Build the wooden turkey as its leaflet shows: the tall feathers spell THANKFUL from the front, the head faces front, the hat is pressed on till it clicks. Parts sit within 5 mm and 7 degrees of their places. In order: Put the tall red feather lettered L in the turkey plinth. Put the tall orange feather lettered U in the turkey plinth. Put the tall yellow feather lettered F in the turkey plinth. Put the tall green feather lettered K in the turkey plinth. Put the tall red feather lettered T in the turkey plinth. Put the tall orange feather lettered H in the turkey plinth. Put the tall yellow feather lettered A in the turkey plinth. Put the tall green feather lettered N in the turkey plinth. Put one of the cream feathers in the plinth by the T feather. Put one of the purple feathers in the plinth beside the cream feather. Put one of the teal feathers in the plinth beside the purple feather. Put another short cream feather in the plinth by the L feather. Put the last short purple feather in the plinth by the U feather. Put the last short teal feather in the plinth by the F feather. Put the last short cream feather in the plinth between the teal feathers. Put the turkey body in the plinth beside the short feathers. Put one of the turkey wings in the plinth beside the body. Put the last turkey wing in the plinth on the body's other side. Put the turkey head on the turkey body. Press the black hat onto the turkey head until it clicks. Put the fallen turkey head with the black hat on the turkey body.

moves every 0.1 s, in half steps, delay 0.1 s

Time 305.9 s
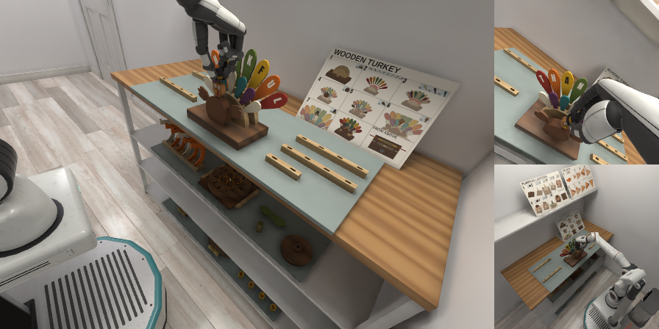C540 R488555415506600507567491574016t518554675i531593680m506590679r486557594l470556585e379498327

hold
Rt501510497i499494499
Rt501509497
hold
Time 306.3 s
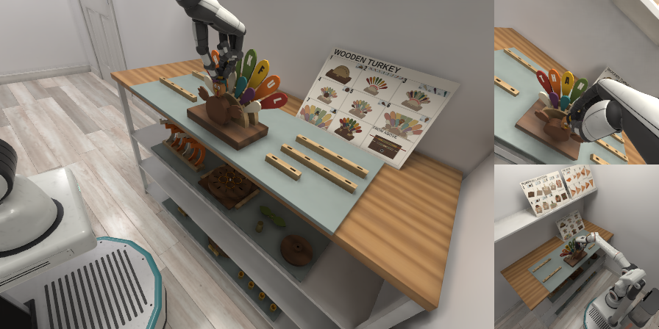C540 R488555415506600507567491574013t519559675i531596681m505590679r486557594l470556585e379498327

Rm500497499
Rt501508497
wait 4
R500490498
R500482498
R500480498
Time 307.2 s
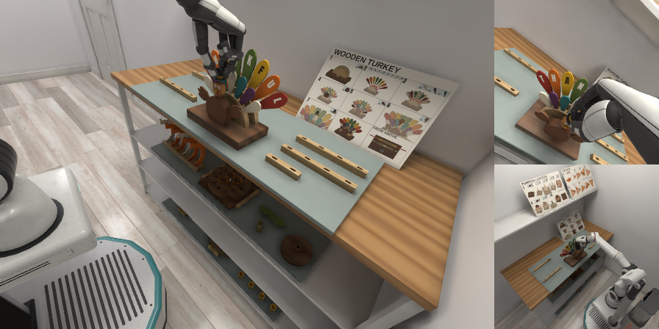C540 R488554415506600507567491574013t519559675i531596681m505590679r486557594l470556585e379498327

R500484498
R500490500
hold
hold
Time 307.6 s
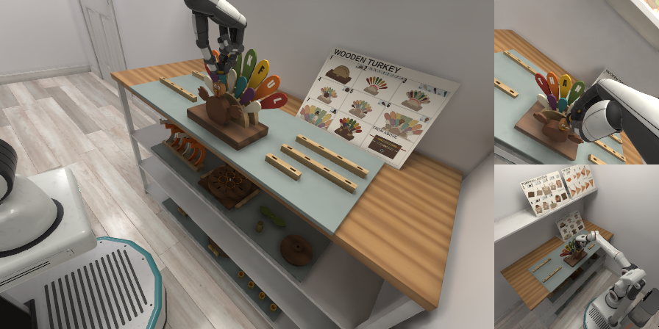C540 R488551415506600507567491574013t519559675i531596681m505590679r486557594l470556585e379498327

hold
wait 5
R500506498502500500500
R500514496506500500500
R502518496506500500500
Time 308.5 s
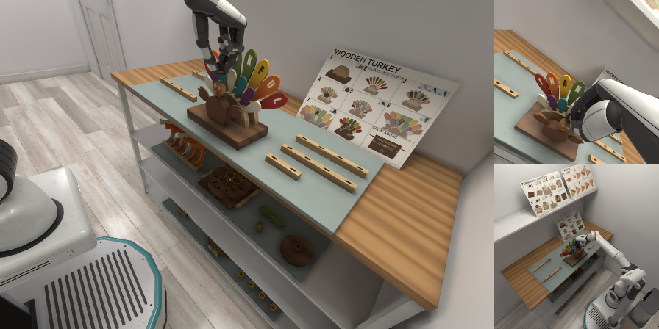C540 R488552415506600507567491574013t519559675i531596681m505590679r486557594l470556585e379498327

R500518498504500500500
R500516500
R498514498502500498500
R500512498
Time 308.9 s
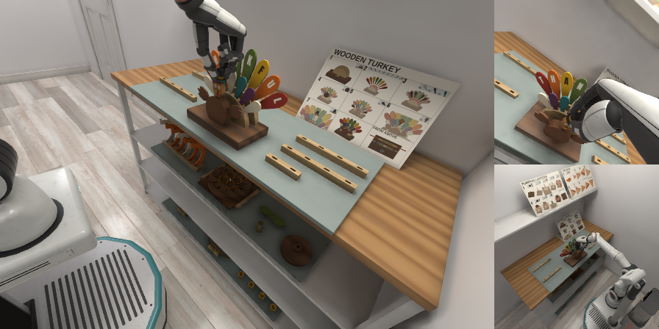C540 R489556415506599511567488573013t519559675i531596681m505590679r486557594l470556585e378498327

R500510498
R500510500
R498510500
R498512498
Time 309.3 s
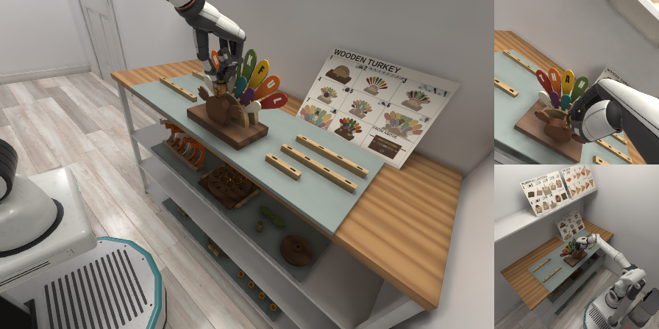C540 R489558415507599511567487573013t519559675i531596681m505590679r486557594l470556585e378498327

R498514498
R498516498
hold
hold
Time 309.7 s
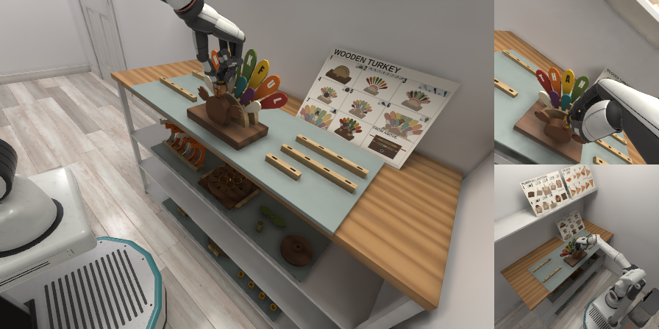C540 R489559415508599512567486573013t519559675i531596681m505590679r486557594l470556585e377498326

R500508500
R500502500
R500496498500500500500
R498492498
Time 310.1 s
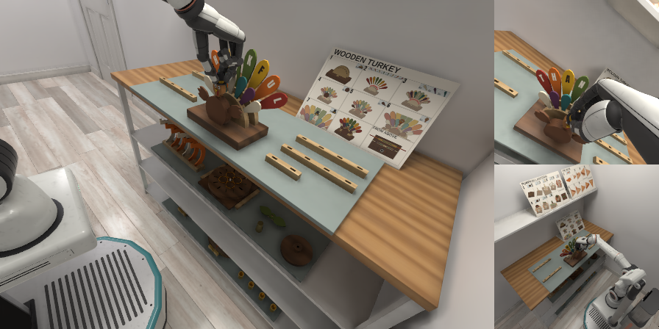C540 R489558415507599512567486573013t519559675i531596681m505590679r486557594l470556585e377498327

R498492498
hold
R500498498
hold
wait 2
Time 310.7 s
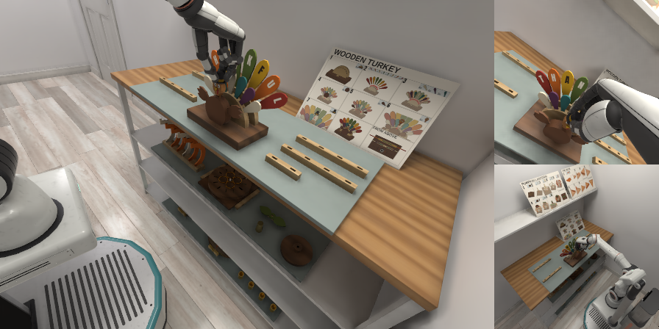C540 R489557415508599512567486573013t519559675i531596681m505590679r486557594l470556585e377498326

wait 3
R500490498
R500482498
R500478498
R498482500
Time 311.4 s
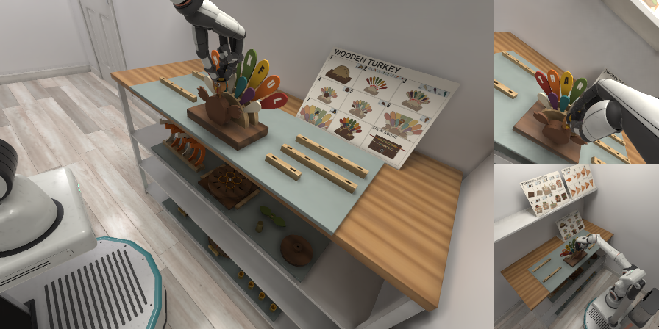C540 R489556415508599512567486573013t519559675i531596681m505590679r486557594l470556585e377498326

R498490500
hold
R500498498
hold
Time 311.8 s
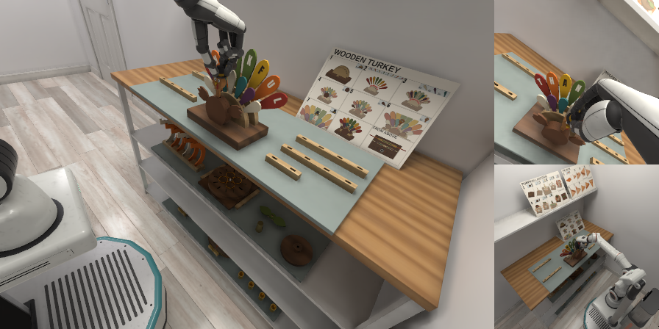C540 R489553415508599512567486573013t519559675i531596681m505590679r486557594l470556585e377498326

hold
hold
hold
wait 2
R500508498500500502500
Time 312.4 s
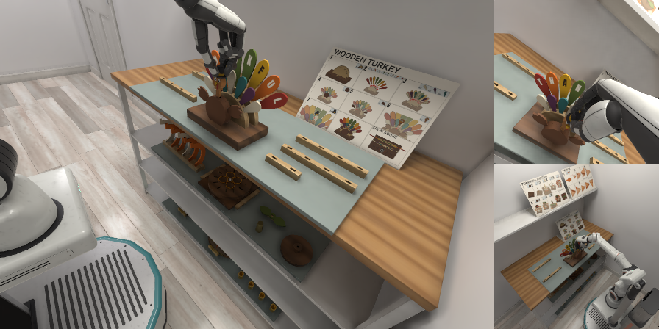C540 R489553415508599512567486573013t519559675i531596681m505590679r486557594l470556585e377498326

R498516498
R498520498
R498526498
R500530500
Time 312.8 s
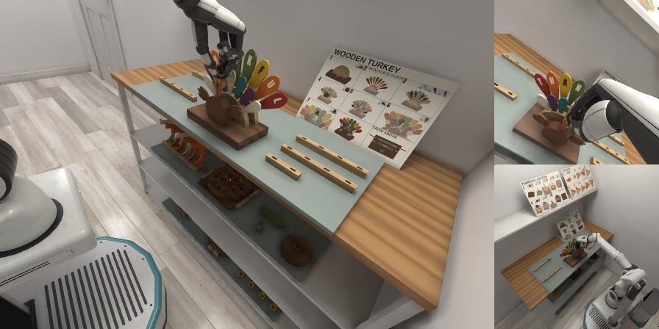C540 R489554415508599513567485573012t519560674i531596681m505591679r486557594l470556585e377498326

R500534500498498504500
R498540500
R498544500
R498548500m500496499
